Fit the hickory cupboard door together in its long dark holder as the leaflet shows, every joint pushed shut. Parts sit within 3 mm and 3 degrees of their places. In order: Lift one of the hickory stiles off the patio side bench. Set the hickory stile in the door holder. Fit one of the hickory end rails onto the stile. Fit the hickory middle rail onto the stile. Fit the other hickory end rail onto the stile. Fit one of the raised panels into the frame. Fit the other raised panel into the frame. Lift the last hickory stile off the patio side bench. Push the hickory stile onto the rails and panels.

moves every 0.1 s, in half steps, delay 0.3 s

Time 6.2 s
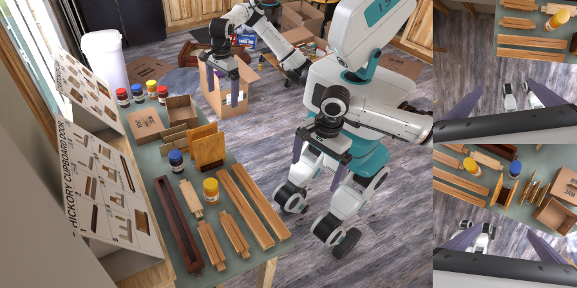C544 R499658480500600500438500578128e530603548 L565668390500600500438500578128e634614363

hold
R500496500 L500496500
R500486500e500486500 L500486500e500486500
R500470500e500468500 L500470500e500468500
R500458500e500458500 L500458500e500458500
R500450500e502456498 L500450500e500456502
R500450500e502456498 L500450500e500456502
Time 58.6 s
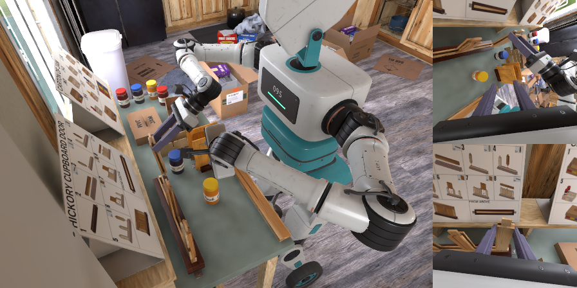C544 R439665423425558467464506593045e464627516 L489651400482571568482430569047e565609316

R500528498502498502500
R500516500
hold
R500502500
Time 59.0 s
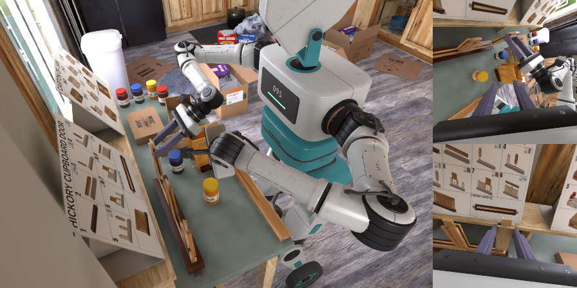C544 R438671423423553465459500591045e464630517 L489651400482571568482430569047e565609316

hold
R500500500
hold
hold
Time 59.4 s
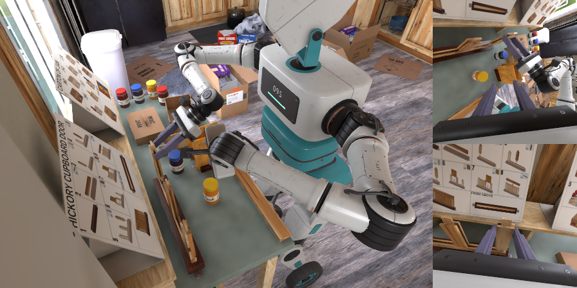C544 R438672423423553465459500591045e464630517 L489651400482571568482430569047e565609316

hold
R500500500498500502500
R500504502
R500508502
R500510500
R500510500
R500510500
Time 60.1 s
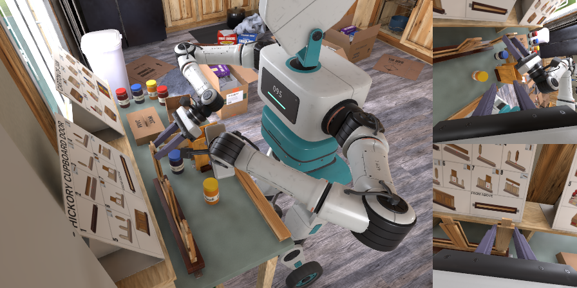C544 R438672423423552465459500591045e464631517 L489651400482571568482430569047e565609316

R500510500
R500510500
R500510500
R500510500
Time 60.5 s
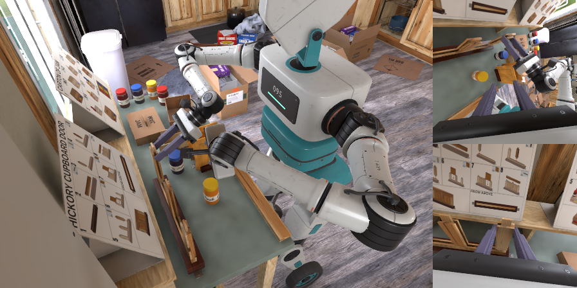C544 R438675423423552464459501591045e464632517 L489651400482571568482430569047e565609316

R500510500
R500510500
R500510500
R498510500
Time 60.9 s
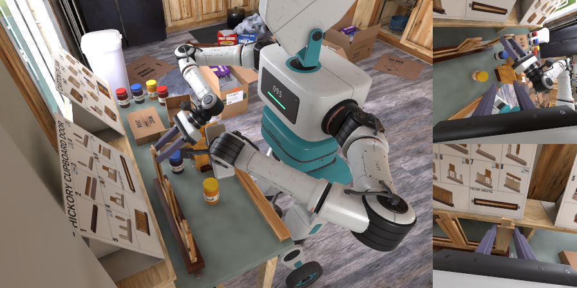C544 R438677423423552464459501591045e464634517 L489651400482571568482430569047e565609316

R498508500
hold
hold
R500506500500500500517
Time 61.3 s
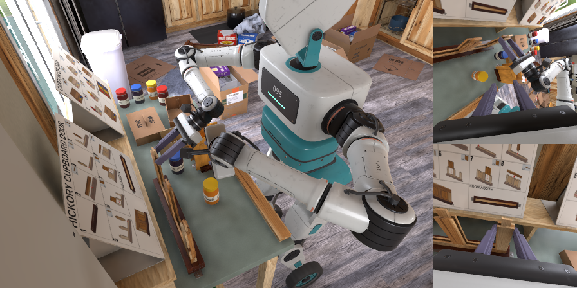C544 R438679423423552464459500591045e465635517 L489651400482571568482430569047e565609316

R500508500
hold
R500508500500500498500
hold
hold
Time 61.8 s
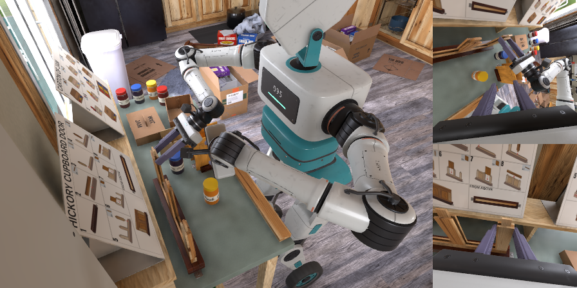C544 R438679423422552465459500591053e465635517 L489651400482571568482430569047e565609316

hold
hold
R516488508 L514492496
R534476517500500498476 L530480491500502500500e528490495
R552468523504500492500 L548466485
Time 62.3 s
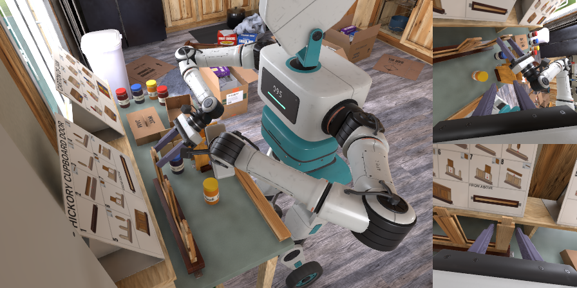C544 R438680423423553464459501591062e465635517 L489651400482571568482430569047e565609316

R559470527508500482500 L562458481
R548486523515500468500 L564456479
R534502519519500456500 L560460481
R530508519521500452500 L548468487500502498500
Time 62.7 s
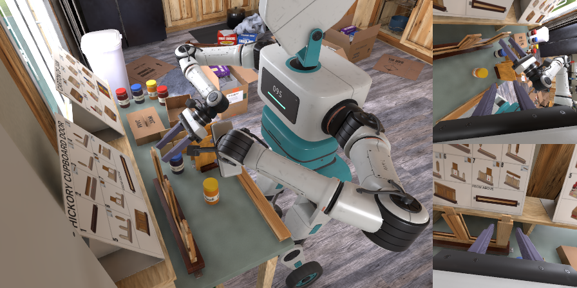C544 R446674427425556465458501591060e464631518 L496645398482571568483430569047e575608314

R534508523519498452500 L536476491
R543508529519498452500 L522484494
R551508535519498452500 L512492496
R559508541521500452500
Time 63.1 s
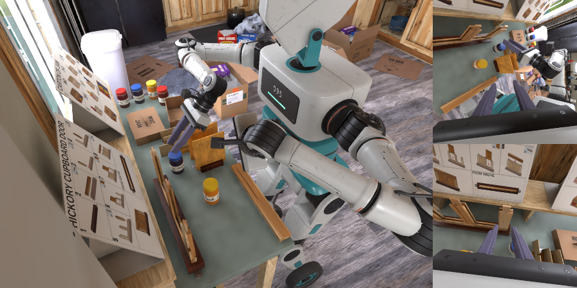C544 R454674431447581475458501591038e465625519 L508637394482571568483430569047e584609313

R565506547521500452500
R567504547519498454500
R565502547519498454500
R557502541521498452500
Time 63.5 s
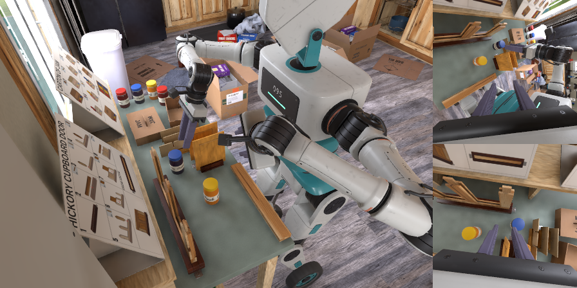C544 R466676440479597487458503591038e465624521 L511636394483571568483430569047e585609313

R549500533521500452500e496506492
R538500525521500454500e496492486 Le502498500
R528500519519498460500e496490484 Le502500500
R520498512515498468500e496490486
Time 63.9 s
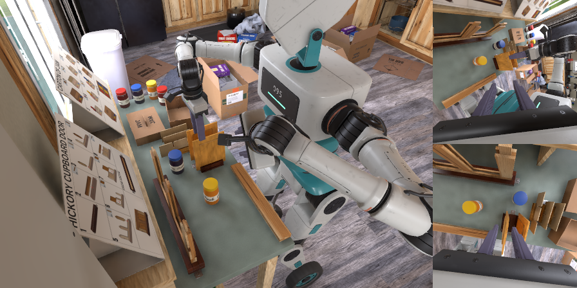C544 R479676449513599502458504591038e465625521 L511636394483571568483430569047e585609313

R514498508511500474500e496490486
R508500506506500484500e498494490
R504502504504500492500e500496498
R502500502502500496500
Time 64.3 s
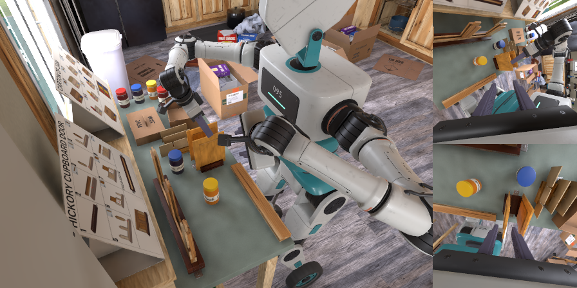C544 R485676453540591514459504591038e464623518 L511636394483571568483430569047e585608313

R502498500502500496500
hold
hold
R498500500
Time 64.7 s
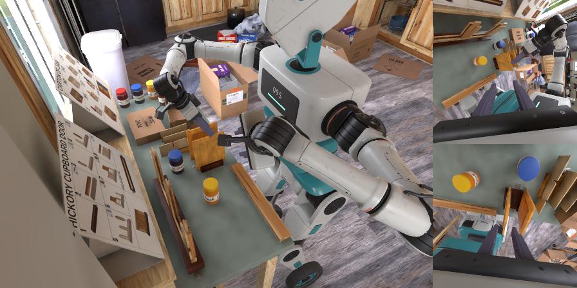C544 R486676454546587516459505591038e464623517 L511636394483571568483430569047e585610313

hold
hold
R500518500e500500502 Le502492498
R502538498e498510500
R502550498e498516498
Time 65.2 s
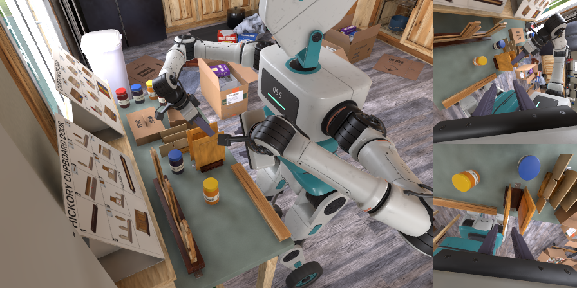C544 R486676454547587517459504591038e464623517 L511636394483571568483430569047e585610313

R502554498
R500552498
R500548498
R500538498
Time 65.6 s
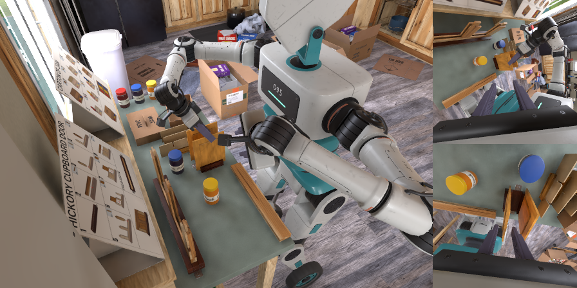C544 R486686453547587517459504591038e464626516 L511636394483571568483430569047e585609313

R500526498500500500462
R500514500
hold
hold
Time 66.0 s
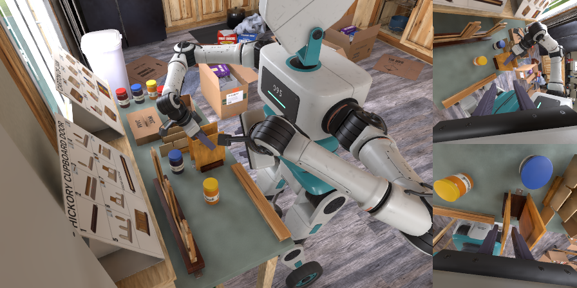C544 R486694453547587517459504591038e464630516 L511636394483571568483430569047e585609313

R500500500
hold
hold
hold
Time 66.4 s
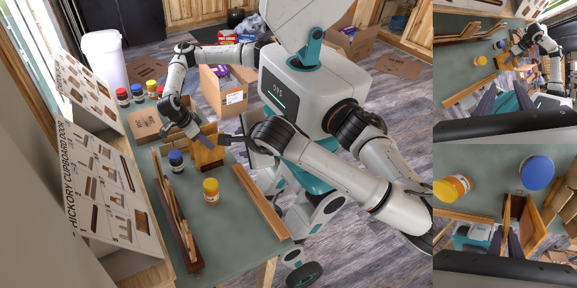C544 R486694453547587517459504591014e464630516 L511636394483571568483430569047e585609313

hold
R500478500
R500452500
R500426488500506500500
R501412470500516500500
R501414438500530500500e495458470
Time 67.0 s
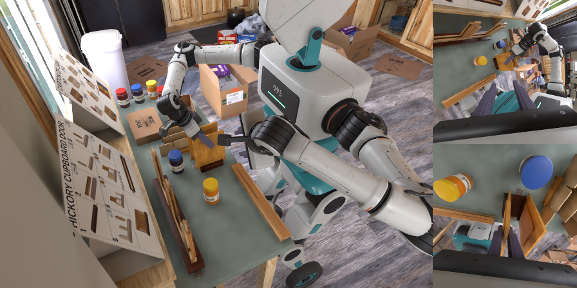C544 R486688453547587517460504591014e464628516 L511636394483571568483430569047e585609313

R504426410502542498500e493462452
R504432396502548498500e495464448
R504434394500550500500e499464452
R504434394500550500500e501466450
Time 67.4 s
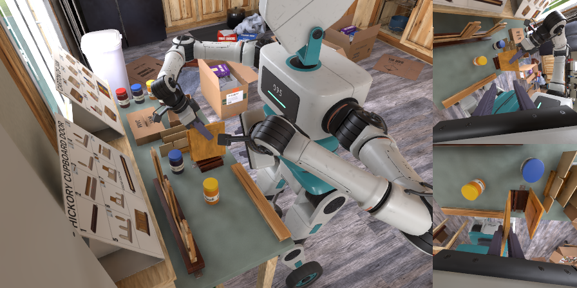C544 R487672440550587507479504598014e463620510 L511636394483571568483430569047e585608313

R500434394500550500500e505462452
R494438394500552500500e507462450
R486442396500552500500e511462452
R474444399498552500500e513462452
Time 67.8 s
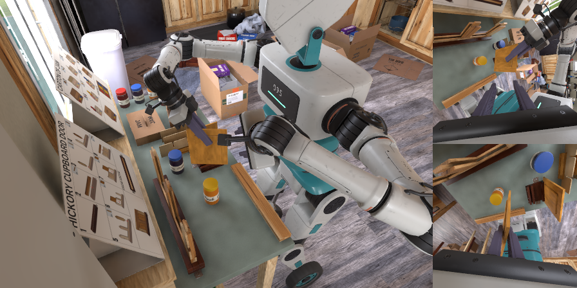C544 R487657417549587490516502599014e463612498 L511636394483571568483430569047e585608313

R464450403498554500500e515466454
R454454407500554500500e517470450
R446458411500552500500e521468448
R440462413500552500500
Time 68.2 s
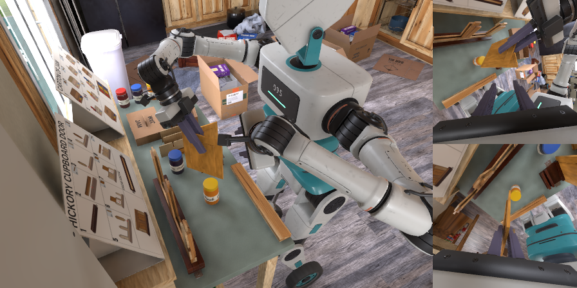C544 R483645395542586472553501585014e466604486 L511636394483571568483430569047e585609313

R438466417500552502500
R443472429500546502500
R453480443500538502500
R467504463500524502500
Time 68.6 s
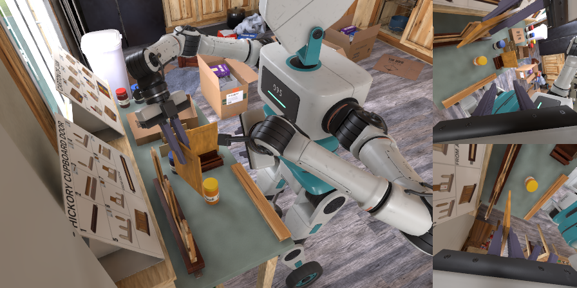C544 R471637376530587459581500558014e472598473 L511636394483571568483430569047e585609313

R482526482498512502500
R492528494
R496518502
R500508502
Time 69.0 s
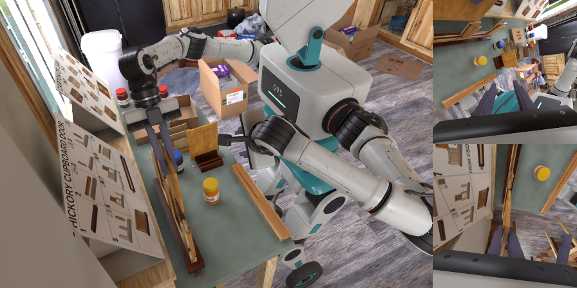C544 R464637367521587454591500542014e475597467 L511636394483571568483430569047e585609313

hold
R500500500
hold
hold
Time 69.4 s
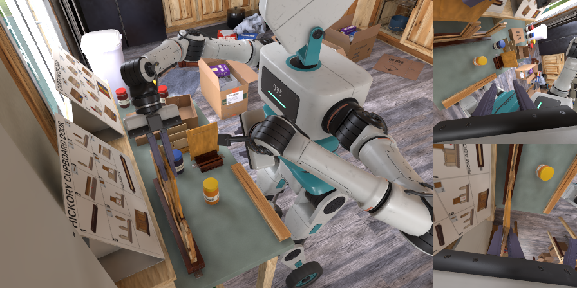C544 R464639367520586454591501541014e474598468 L511636394483571568483430569047e585609313

R500502500
R500506500502500498500
R500510500
R500510500
R500510500
R500510500
R500510500
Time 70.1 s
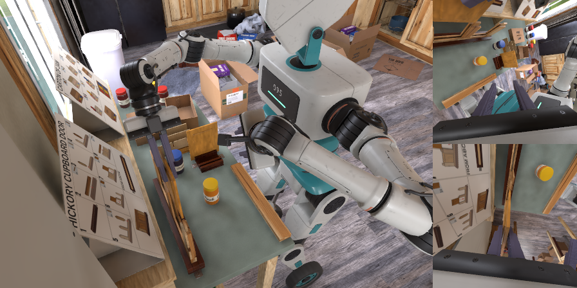C544 R464641367521587455591499541014e474599467 L511636394483571568483430569047e585609313

R500510500
R500510500
R500510500
R500510502
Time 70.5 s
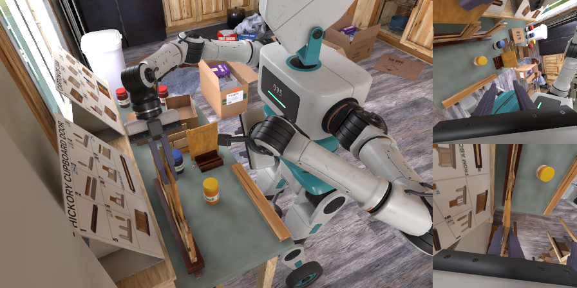C544 R464644367521587455591500541014e473600467 L511636394483571568483430569047e585609313

R500510502
R500508500
R500508498
R500510500
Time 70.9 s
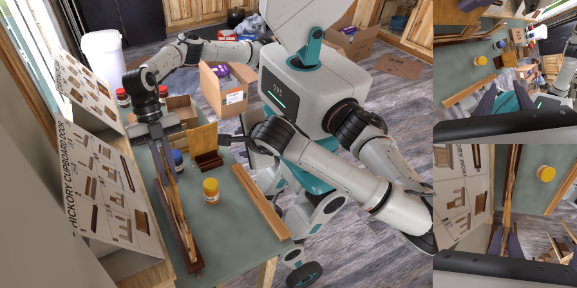C544 R464646367521587455591499541014e473601468 L511636394483571568483430569047e585609313

R500510500
R500508500
hold
hold
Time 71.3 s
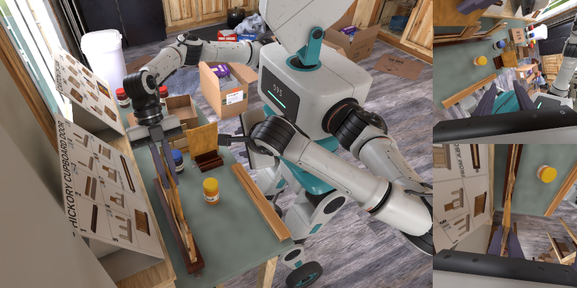C544 R464648367521587455591500541014e472602468 L511636394483571568483430569047e585609313

hold
R500520502
R500542502
R500562500 L500500500
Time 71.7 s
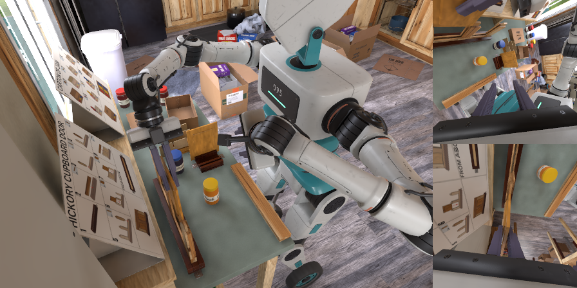C544 R464649367521587455591500541014e472603468 L511636394483571568483430569047e585609313

R500570500
R500574500
R500574500
R500572502e494526502
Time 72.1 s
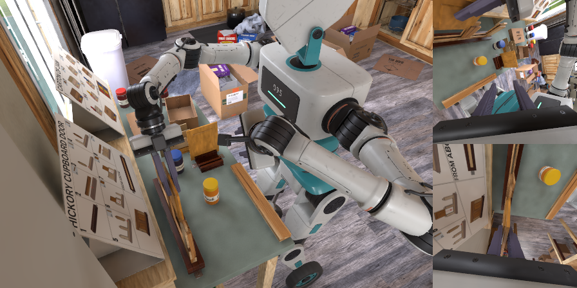C544 R464659367521587455591500541014e470609470 L511636394483571568483430569047e585609313

R500564502e496522504
R500548502e496524500
R500534500e498518498
R500522500
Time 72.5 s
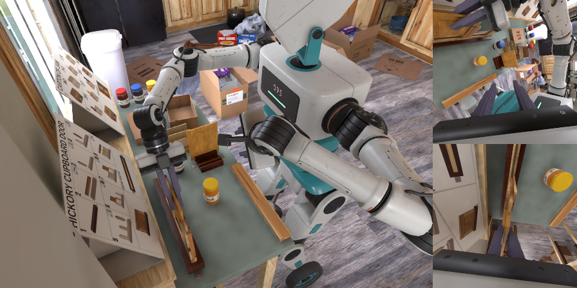C544 R464675367521587455591500541014e468615471 L511636394483571568483430569047e585609313

R502520500
R500518500
R500514502
hold
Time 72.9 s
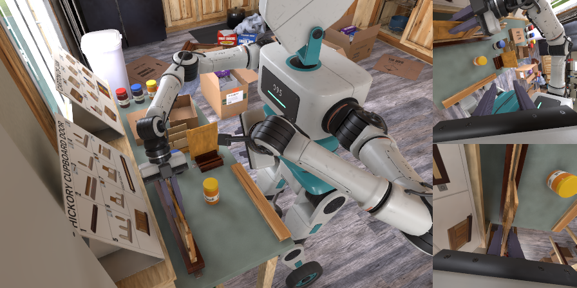C544 R464683367521587455591500541014e468618471 L511636394483571568483430569047e585608313

hold
hold
R500508500502500498526
hold
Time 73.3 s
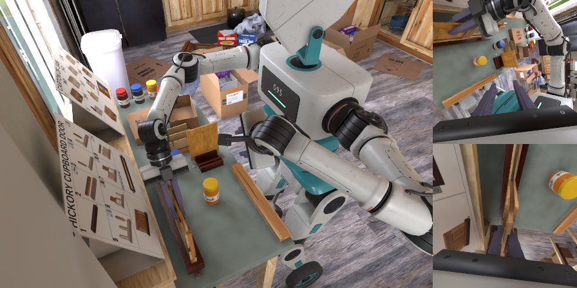C544 R464684367521587455591500541014e468619471 L511636394483571568483430569047e586608313

hold
R502508502500500500500
R500502500
hold
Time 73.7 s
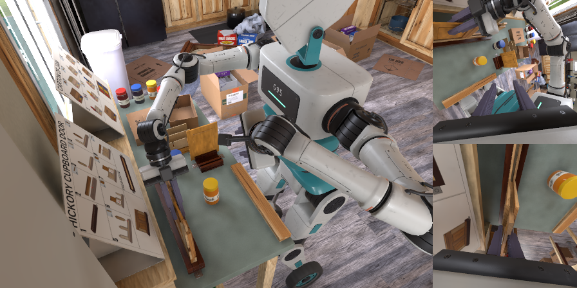C544 R464685367521587455591499541022e468619470 L511636394483571568483430569047e586609313

hold
hold
R500476500
R500450500
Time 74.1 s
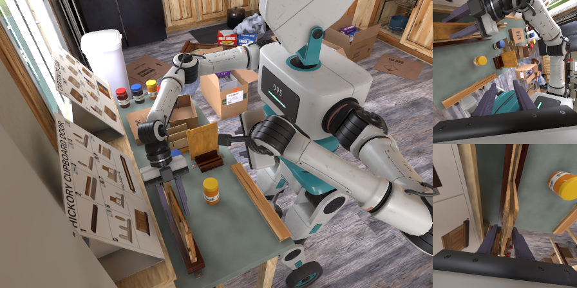C544 R464685367521587455591499541040e468620470 L511636394483571568483430569047e586609313

R500424500
R502410506500498500500
R507412534502484504500
R513426568502470508500
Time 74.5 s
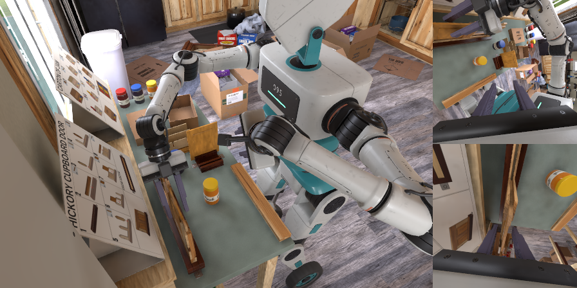C544 R464673367521587455591499541040e468615471 L511636394483571568483430569047e585608313

R516442594502458510500
R520454608504450510500
R520464614504448510500
R520468616504448510500
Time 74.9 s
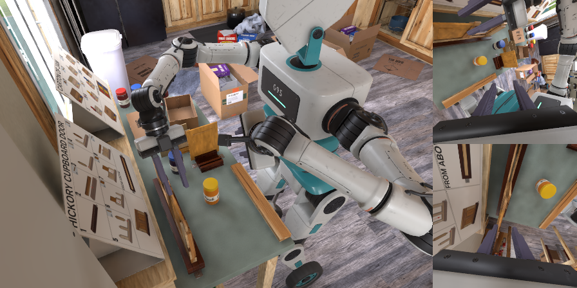C544 R466659380524588460581504558040e467607480 L511636394483571568483430569047e586609313

R520478616506448512500e499486570
R520490616506448512500e501490568
R520504616506446510500e501504568
R518516616504446510500e503510572
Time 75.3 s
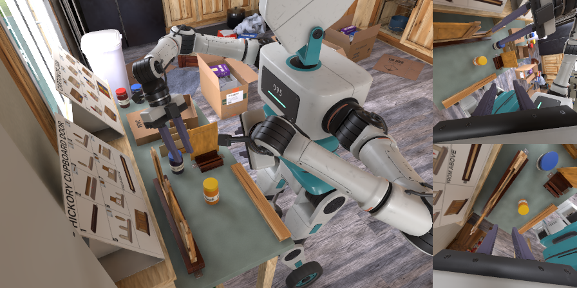C544 R470652405529592472553509584040e465603496 L511636394483571568483430569047e586609313

R516532616506448510500e507514574
R516546614506450512500
R516556610506450510500
R516560608506452510500
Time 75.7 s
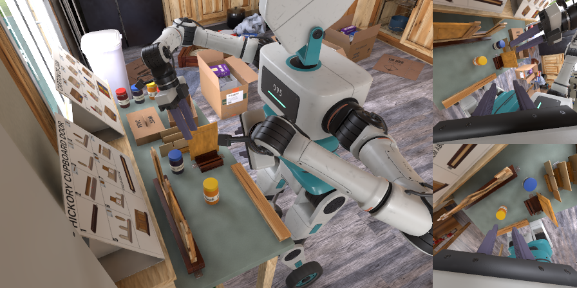C544 R474655430528595486517510598040e466605513 L511636394483571568483430569047e586609313

R514562602504454510500
R512558596504458510500
R510546578504466508500
R507534556504474504500
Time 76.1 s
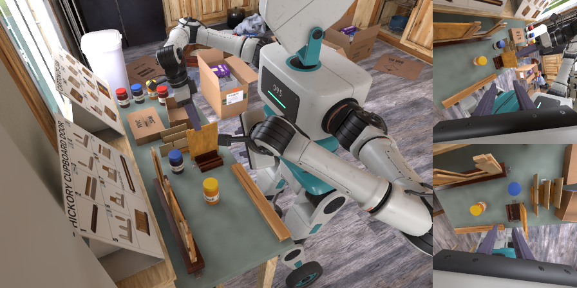C544 R477667453523597497480508598040e469612529 L511636394483571568483430569047e585609313

R503522536502482502500e514502522
R502512520502490502500e508498512
R502504508
hold
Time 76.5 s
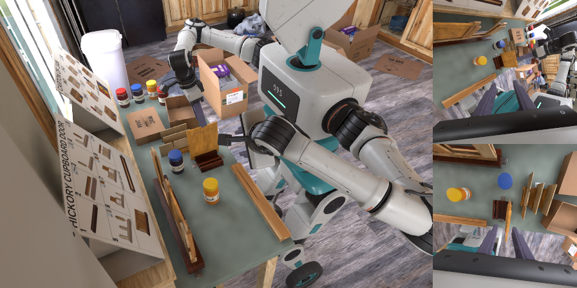C544 R478675467519598503460505592040e473616539 L511636394483571568483430569047e586609313

hold
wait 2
R500520498
R498540498
R498550498
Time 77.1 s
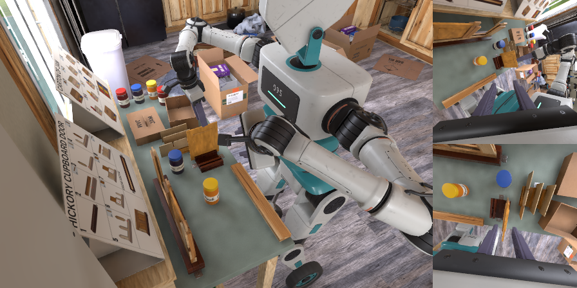C544 R478676468518598504459504591040e474616540 L511636394483571568483430569047e585609313

R500552498
R502552498
R502550498
R500538498
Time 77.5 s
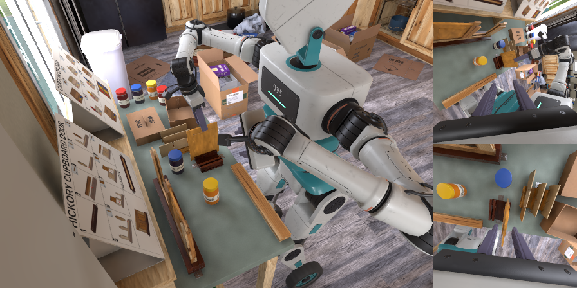C544 R478684467518598504459504591040e473620539 L511636394483571568483430569047e585609313

R500524498498500502460
R500512500
R500506500500500500500
R500502500
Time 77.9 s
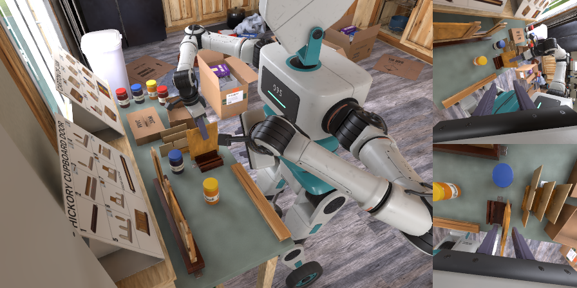C544 R478694467518598504459504591040e473623539 L511636394483571568483430569047e585609313

hold
hold
hold
hold
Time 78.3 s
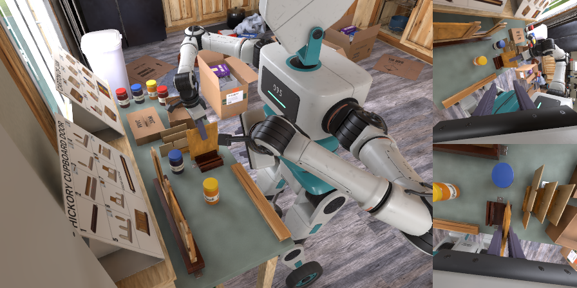C544 R478695467518598503459504591014e473624539 L511636394483571568483430569047e585609313

R500478502
R500452502500502500500e502478500
R498426494500508500500e500466496
R498408486500516500500e498460490
R499404468502530500500e490458476
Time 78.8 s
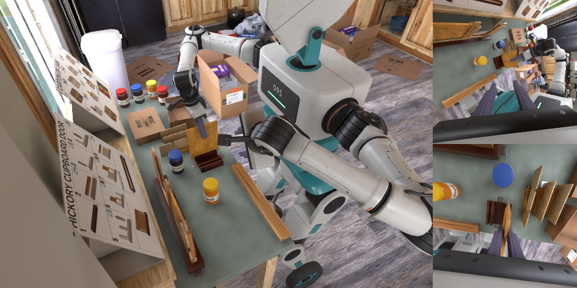C544 R478690467518598503459504591014e473622540 L511636394483571568483430569047e585608313

R501406452502542500500e487454466
R501410444502548498500
R499412442502552498500
R495418440500552500500
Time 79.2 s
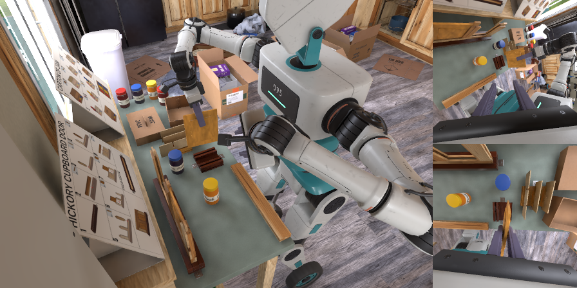C544 R478668459518598500484503599014e472612535 L511636394483571568483430569047e585609313

R489424438500552500500
R479432436500552500500
R469440431500552500500e499454446
R459450427500552500500e501456440
